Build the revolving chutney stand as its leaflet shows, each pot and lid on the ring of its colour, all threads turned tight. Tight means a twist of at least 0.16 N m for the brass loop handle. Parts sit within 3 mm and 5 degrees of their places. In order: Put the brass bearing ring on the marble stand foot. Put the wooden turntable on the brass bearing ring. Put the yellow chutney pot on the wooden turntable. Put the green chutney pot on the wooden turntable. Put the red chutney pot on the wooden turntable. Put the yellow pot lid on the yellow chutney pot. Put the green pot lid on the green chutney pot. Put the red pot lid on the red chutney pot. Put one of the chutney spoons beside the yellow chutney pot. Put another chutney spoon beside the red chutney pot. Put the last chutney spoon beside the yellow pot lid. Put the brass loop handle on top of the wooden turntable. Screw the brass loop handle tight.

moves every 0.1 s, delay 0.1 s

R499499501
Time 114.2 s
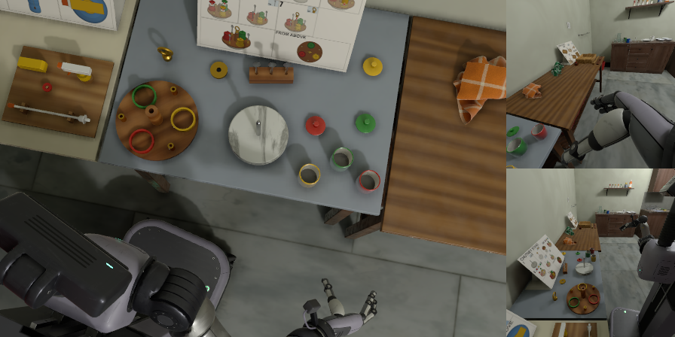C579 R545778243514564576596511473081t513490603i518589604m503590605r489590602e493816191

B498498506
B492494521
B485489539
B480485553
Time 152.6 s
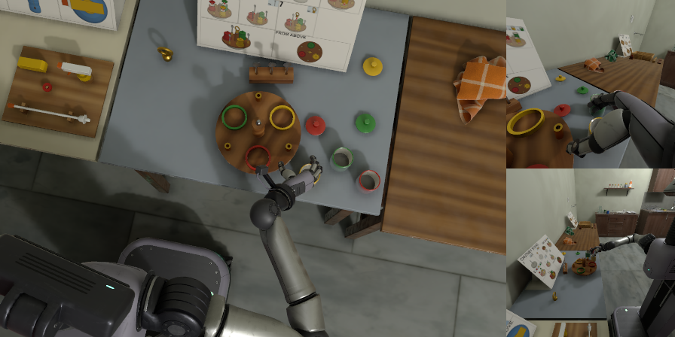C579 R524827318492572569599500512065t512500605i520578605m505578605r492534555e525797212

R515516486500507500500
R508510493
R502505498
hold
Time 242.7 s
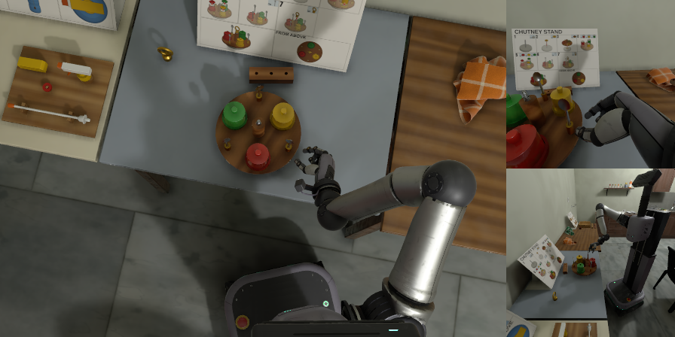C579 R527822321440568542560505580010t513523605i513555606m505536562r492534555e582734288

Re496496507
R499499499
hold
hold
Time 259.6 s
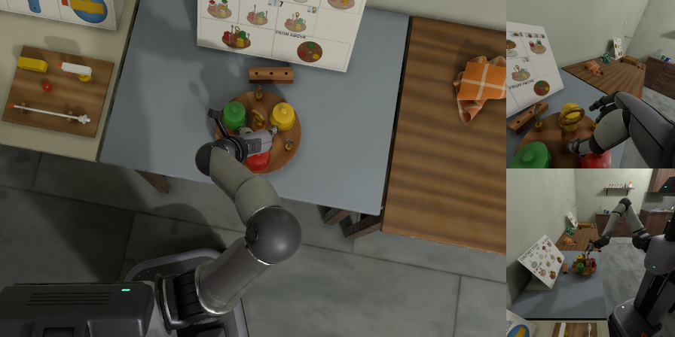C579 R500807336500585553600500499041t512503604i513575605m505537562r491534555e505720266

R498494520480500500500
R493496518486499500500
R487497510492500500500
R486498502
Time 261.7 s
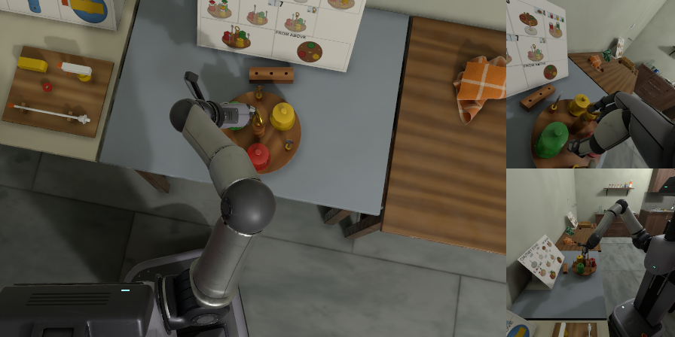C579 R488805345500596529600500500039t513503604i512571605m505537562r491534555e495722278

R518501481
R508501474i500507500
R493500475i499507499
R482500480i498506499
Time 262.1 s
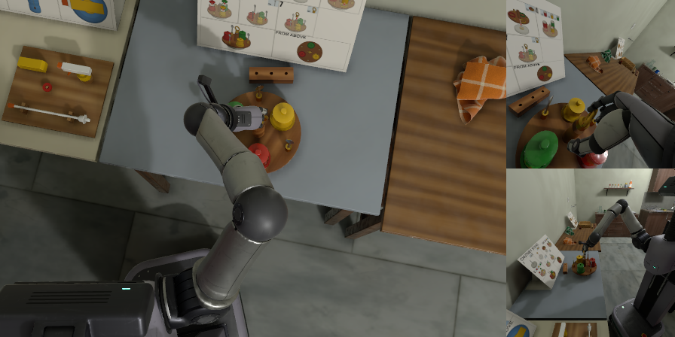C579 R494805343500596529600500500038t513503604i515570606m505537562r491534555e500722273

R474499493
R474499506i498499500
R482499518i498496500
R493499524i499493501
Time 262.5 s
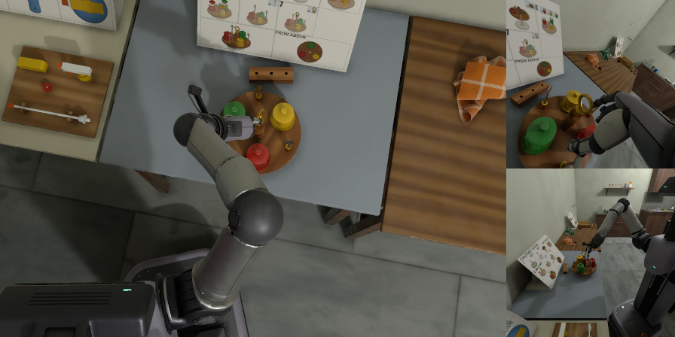C579 R488805338500596529600500500044t513503604i513582604m505537562r491534555e497720273

R507500523i501492501
R517500518i502492501
R524500506i503496501
R526500494
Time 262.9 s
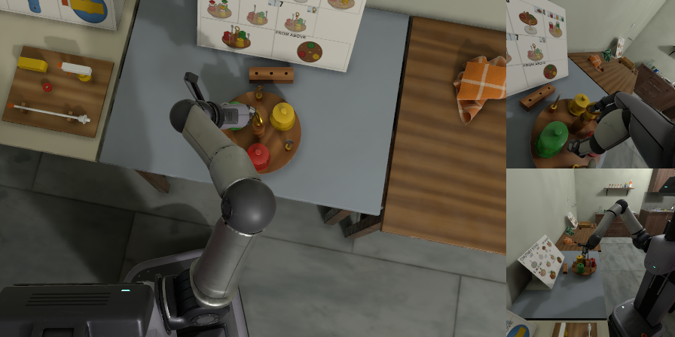C579 R488805345500596529600500500039t513503604i511572605m505537562r491534555e495722278

R518500482i502504500
R508501475i500507500
R494500474i499508499
R483500480i499506499
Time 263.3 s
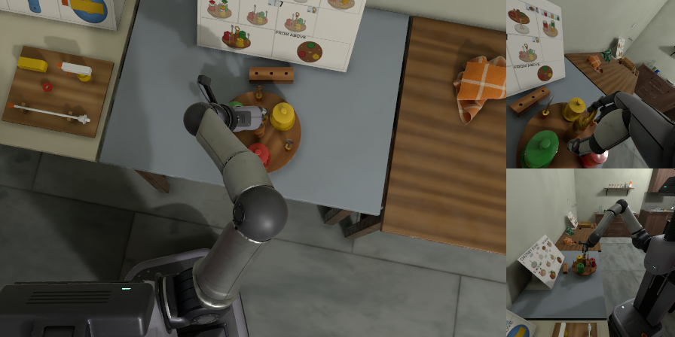C579 R494805342500596529600500500039t513503604i515571606m505537562r491534555e500722273

R475499493i498503499
R474500506i498499500
R482499518
R493499524i499493501
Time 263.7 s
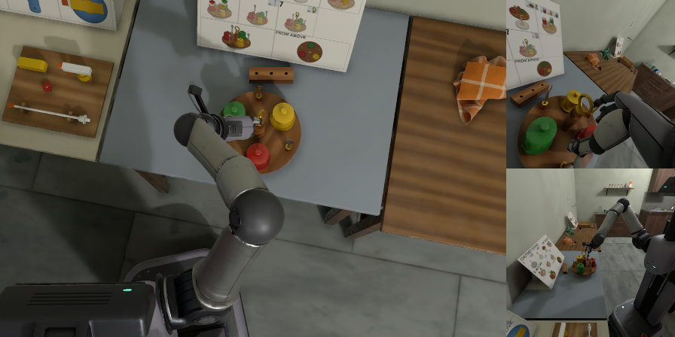C579 R489805337500596529600500500044t513503604i514582604m505537562r491534555e497721274

R507499523i500492501
R517499518i502492501
R524500506
R525501494
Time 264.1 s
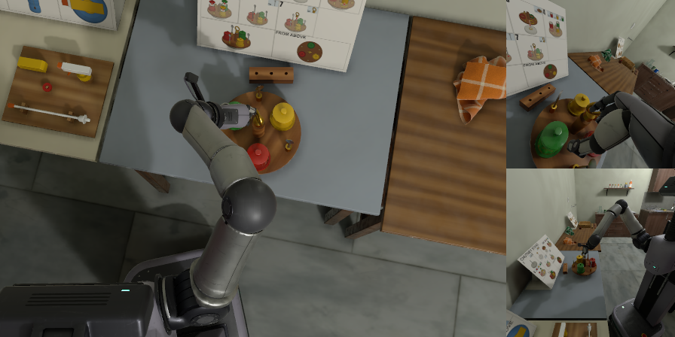C579 R488805345500596529600500500039t513503604i511572605m505537562r491534555e496723278

R519501482i501504500
R509501475i500507500
R494500475i499507500
R482500480i499505500
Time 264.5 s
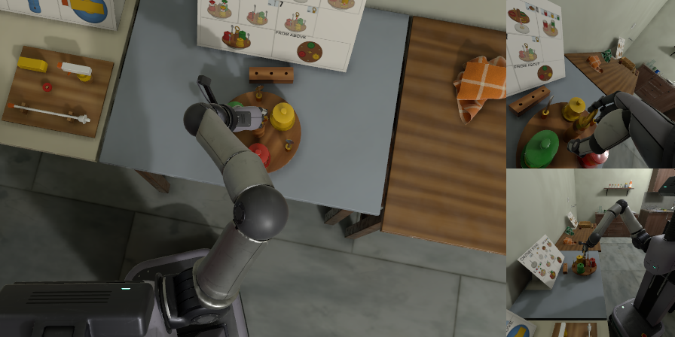C579 R494806342500596529600500500039t513503604i514572606m505537562r491534555e500722274

R474499493i498502500
R474499506i498499500
R483499518i498496500
R493499524i500494500
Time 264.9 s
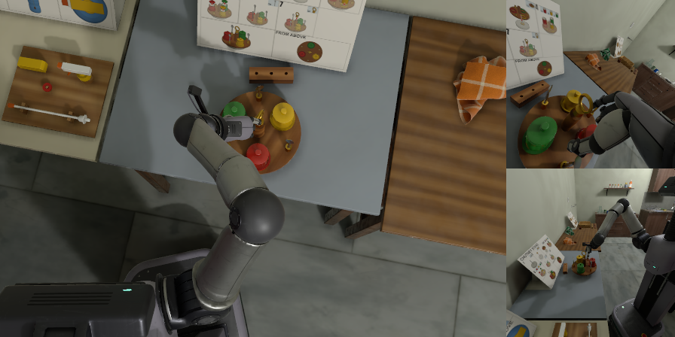C579 R488806338500596529600500500044t513503604i512582605m505537562r491534555e497721274

R507500523i501492501
R517499518i502493501
R524500506i503497501
R526501495
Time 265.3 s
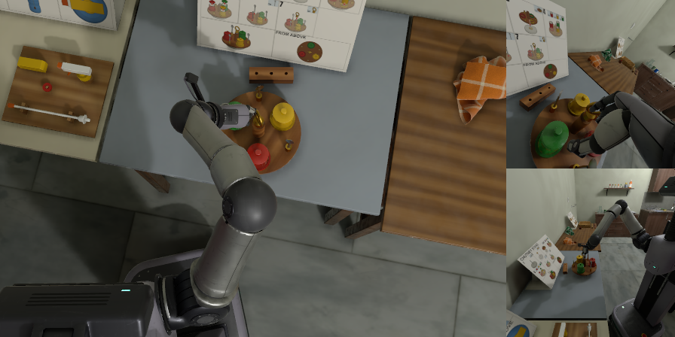C579 R488806345500596529600500500039t513503604i511572605m505537562r491534555e496723278

R520501487i502504500
R514501483i500507499
R511500483i499507499
R512499482501500500500i499505499
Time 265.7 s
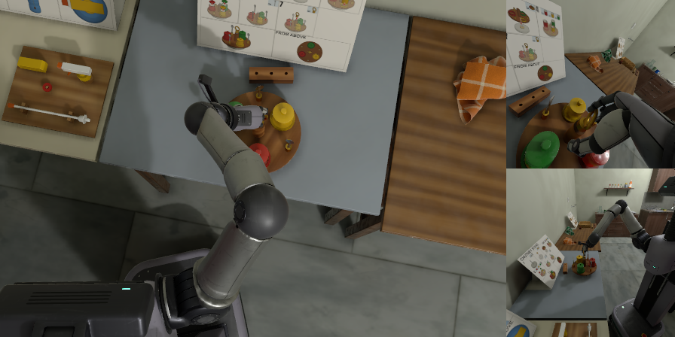C579 R495806343500596529600500500039t513503604i515572606m505537562r491534555e500723274

R510499482504496501500i498503499e510494478
R506500482508491502500i498501500e498485474
R503502486509488502500i499499500e460470477
R503501491509489502500e444468483
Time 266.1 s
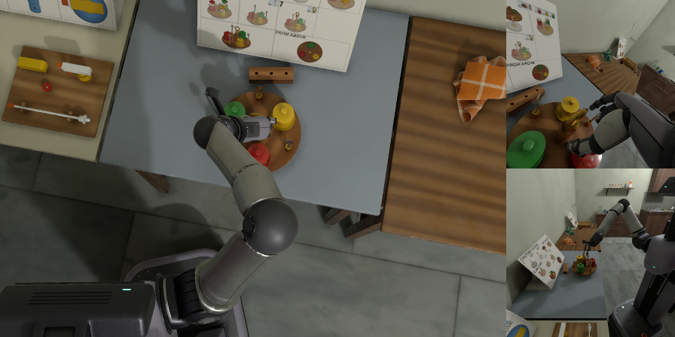C579 R498806337497594533600501504042t513503604i513577605m505537562r491534555e503721268

R503500496508490502500e447476488
R504499498509489502500e464487491
R507501498511487503500e475492493
R508502497512485503500e484495495
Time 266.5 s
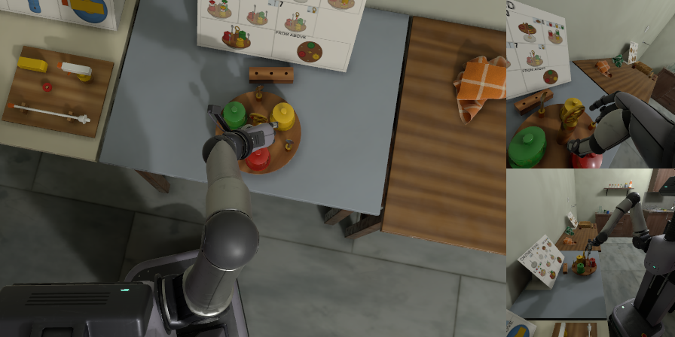C579 R499806335490590542598502518041t513503604i513576605m505537562r491534555e487712263

R507503497512484504500e495498497
R506503497512484503500e504501499
R506503498512484504500e513503501
R505504499512484504500t500502500i500496500e520505503
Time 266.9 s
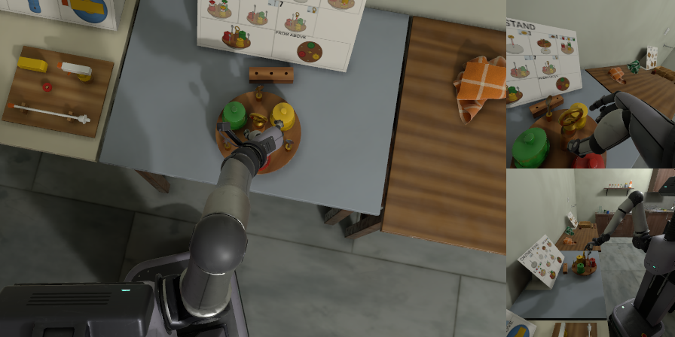C579 R502807335478583552593502536041t513503604i513576605m505537562r491534555e484711261

R501509503510487503500t500510500i500493500e518508512
R495515509507491502500t500512500e510512523
R491519514504495501500i500494500e502514531
R489520517t500503500i500494500
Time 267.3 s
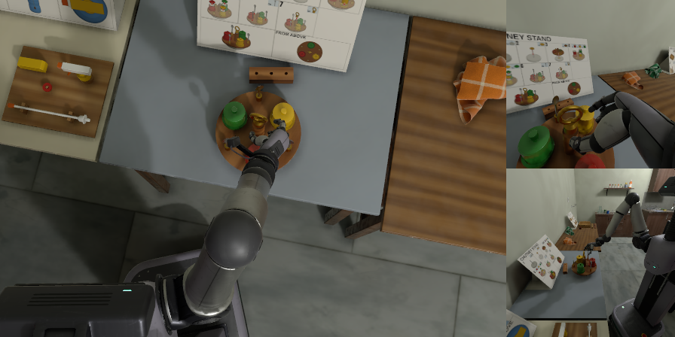C579 R503810336467575557587500550031t513510604i513570605m505537562r491534555e489713265

R491516513t500501500
R494510508
Rt500499500
Rt500503500i500496500
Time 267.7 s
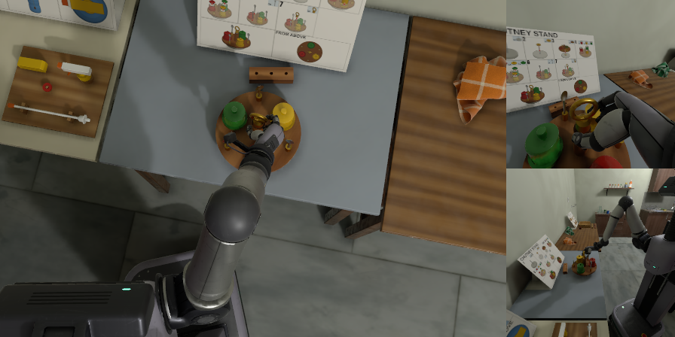C579 R500816341465574557586500552024t513514604i513565605m505537562r491534555e488717274

R499499500t500500501i500500501
Rt500506500i500496500
Rt500499500i500501500
Rt500499500
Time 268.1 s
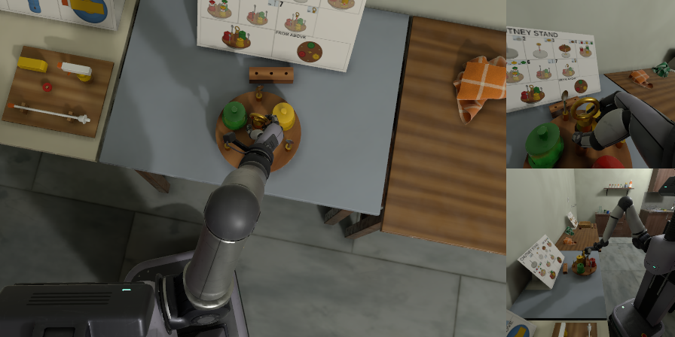C579 R500816341465574557586500552022t513515605i513563605m505537562r491534555e488717274

Re506501498
Rt500499500e513501495
Rt500503500i500498500e518502493
Rt500506500i500495500
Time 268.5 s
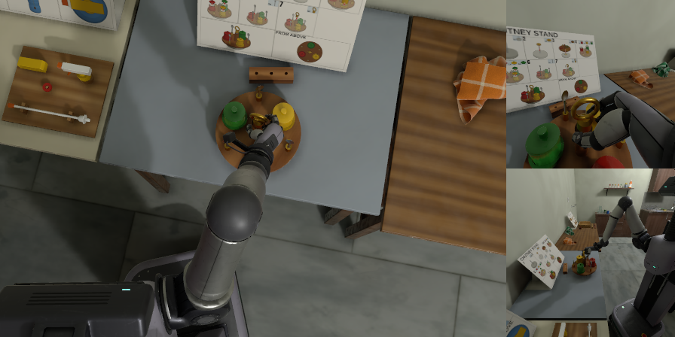C579 R500816341465574557586500552023t513515605i513564605m505537562r491534555e490718274

hold
Rt500506500i500496500
Rt500505500i500496500
Rt500505500i500496500
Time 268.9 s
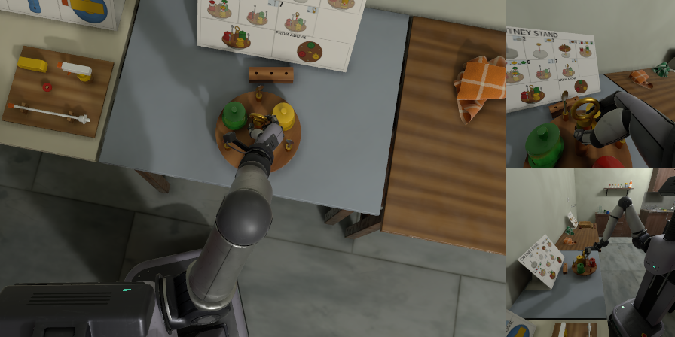C579 R500816341465574557586500552016t513520605i513560605m505537562r491534555e493718272

Rt500500499i500495500
R500499500t501509497i501492498
Rt502520493i503482494m500500497r500500498
Rt503530488i504474488
Rr500500497
Ri503474488m500500497
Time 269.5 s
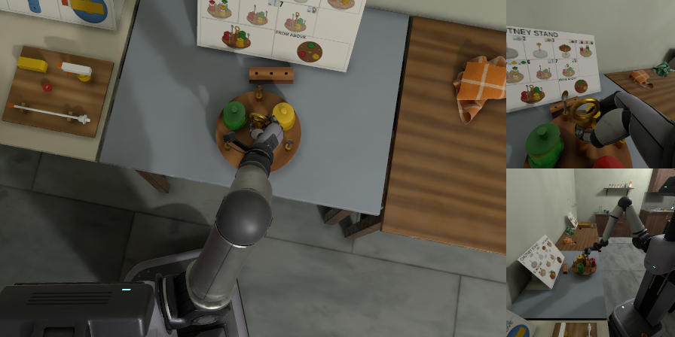C579 R500816341465574557586500552010t512524604i514555605m505537560r491534554e493718272

Rt504528488r500500498
R499498500501506500500m500500497r500500498
R499499499500513500500i503475489m500500497r500500498
R498499498500519499500
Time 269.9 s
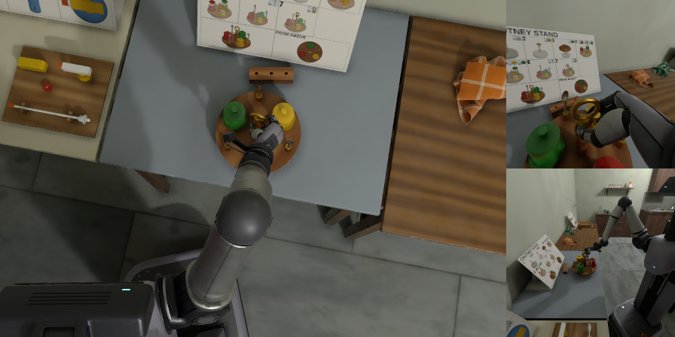C579 R500816341465574557586500552009t512524604i514555605m505537557r491534552e492718273

R498499498500521499500t506528488m500500498r500501498
R498499498500522499500
R498500498500522500500t507528488m500501498r500501498
R498500498500522500500
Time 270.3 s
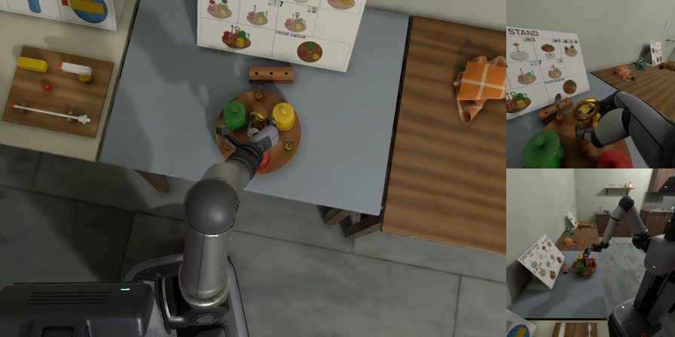C579 R500816341480574564595500530010t511524604i513555605m506537554r491534549e478717277

R498500498500522500500e451508507
R498499498500522500500t507529488r500501499e455509505
R498499496500522500500
R497499496500522500500e464511502
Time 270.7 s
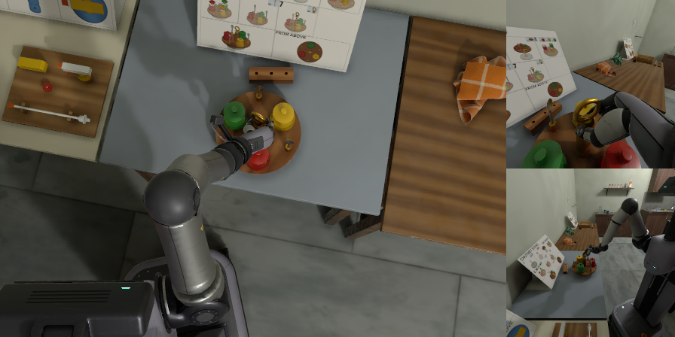C579 R499816342496574567600500505009t513524604i513554605m506538553r491535548e462719280

R497499496500522500500e478509502
R497499496500522500500e492506503
R497499495500522500500e499504505
R498499494499517500500e502503505
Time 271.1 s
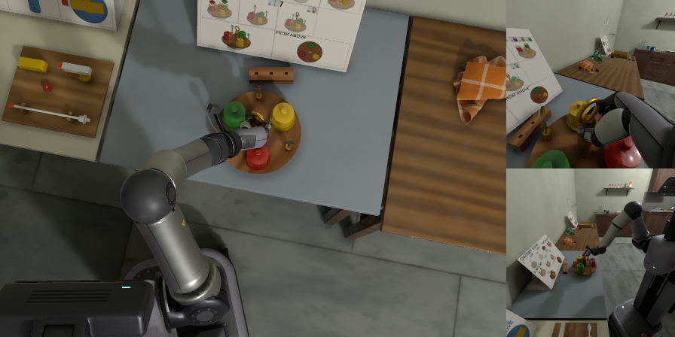C579 R499816342511574567599500483008t511525604i513554605m506538553r491536547e453723281

R498499494
hold
hold
R498499494500501500500
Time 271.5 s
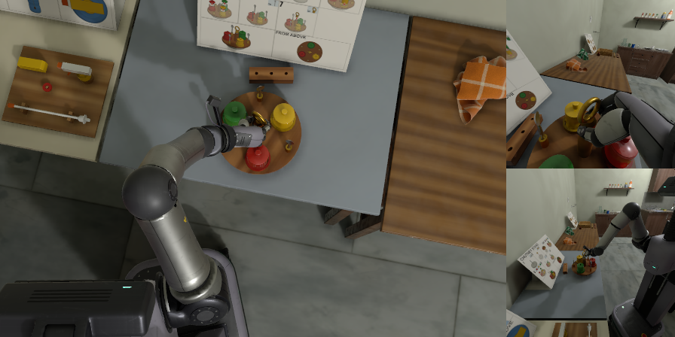C579 R499816342522574563594500467008t511526604i513555605m506538553r491536547e453723282

Rt507525489
hold
hold
hold
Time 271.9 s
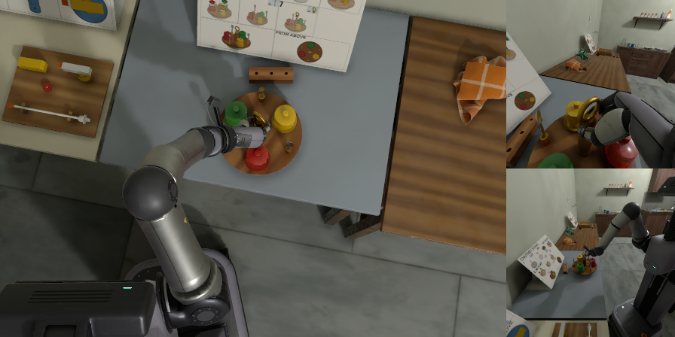C579 R500816342522574564594500466008t512527603i513555605m506538553r491536547e453723282

hold
R499498498500500500500
hold
hold
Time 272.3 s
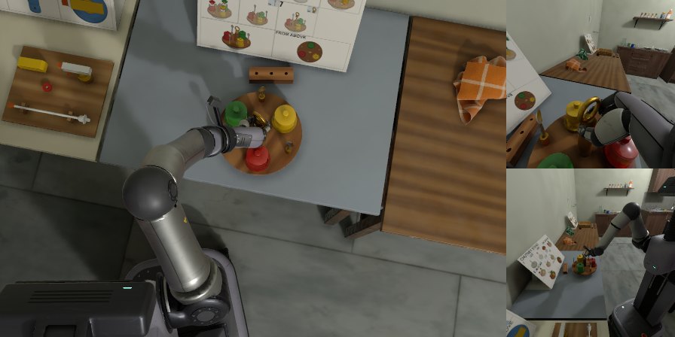C579 R500816342522574564594500467007t512527603i513555605m506538553r491536547e453723282

hold
R499499499500500500500
hold
Rt508524490
hold
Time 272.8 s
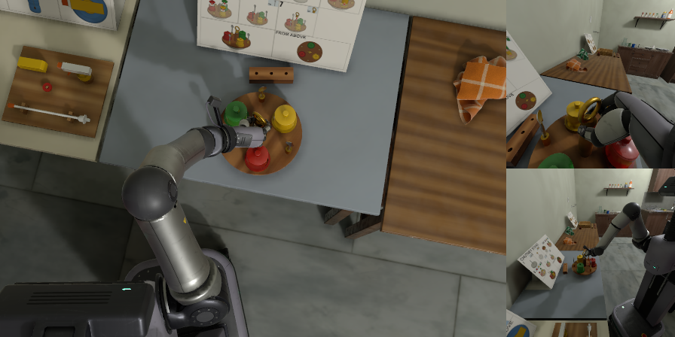C579 R500816342522574564594500467007t511527603i513555605m506538553r491536547e453724282

hold
R499499499500500500500
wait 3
Rt506516495i503483494
Rt501504499i500496499
Rt500499500i500501500
Rt500498500i499502500
Rt500497500i500502500
hold
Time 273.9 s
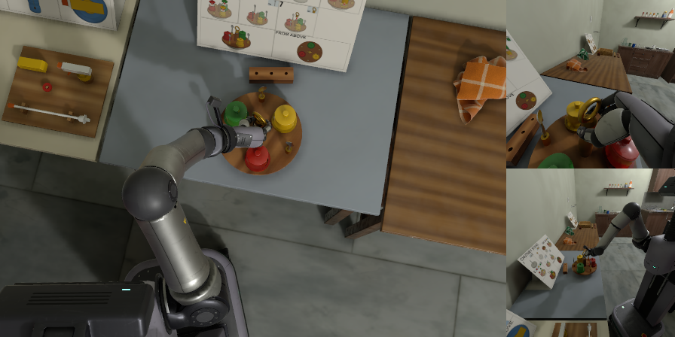C579 R500816342522574564594501467010t511525604i513558605m506538553r491536547e453724282

Ri500501500
hold
R498498496t501493500i500506500m500499502r500499502
R495496488499501500500t501491501i500508500m500499505r500499504
R492491480i500506500r500498505
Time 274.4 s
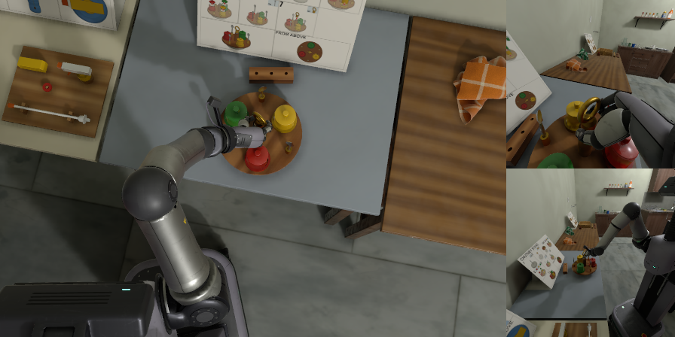C579 R500816342522574564594501467017t511520604i513562605m506537554r491535548e453724282

R491483479t501495501i500502500m500500505r500499505
R494473485m500500505r500499504
R498460498
R502451508
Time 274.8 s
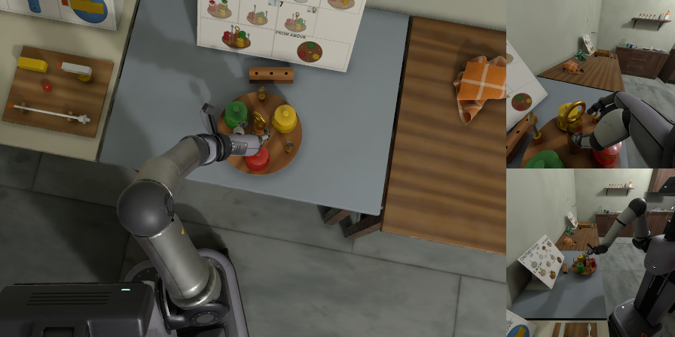C579 R497810336522574563594500466025t512513605i513566605m506537560r491534554e453719276

R505447514r500500501
R505451513m500500501
R504460511
R502472508
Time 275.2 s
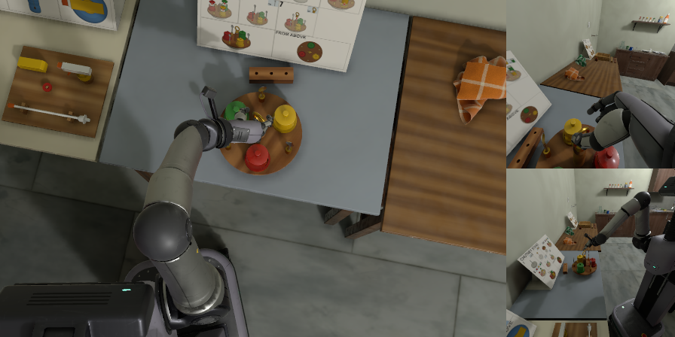C579 R499793340522574563594500466025t512513605i513566605m506537562r491534555e461712266

R500484504
hold
R499498500
hold
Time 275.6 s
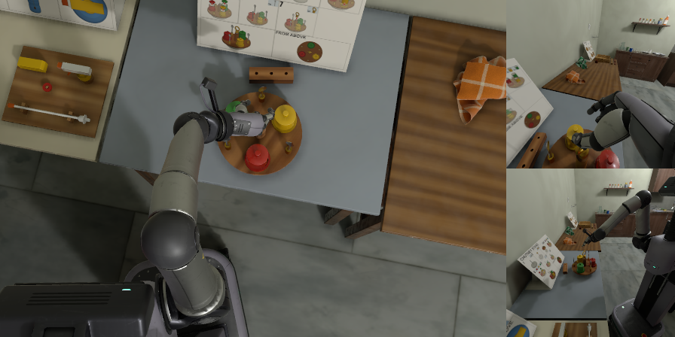C579 R499787341522574563594500466025t512513605i513566605m506537562r491534555e465710263

hold
hold
hold
hold
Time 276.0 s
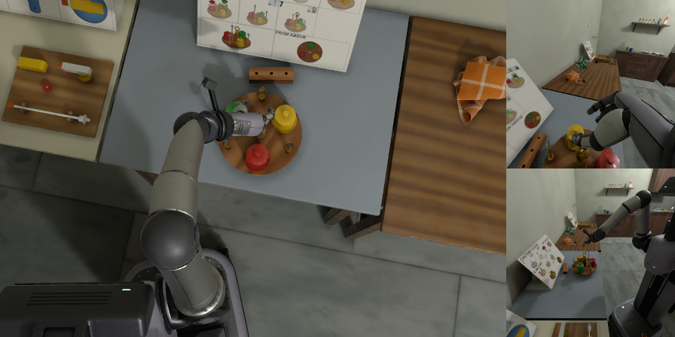C579 R499787341522574563594500466025t512513605i513566605m506537562r491534555e465710263

hold
hold
hold
hold
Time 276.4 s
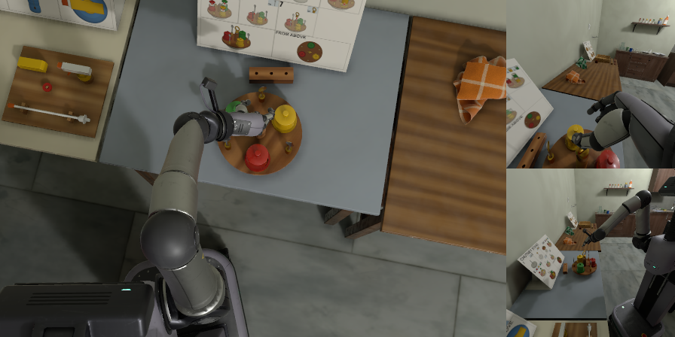C579 R499787341522574563594500466025t512513605i513566605m506537562r491534555e465710263

done
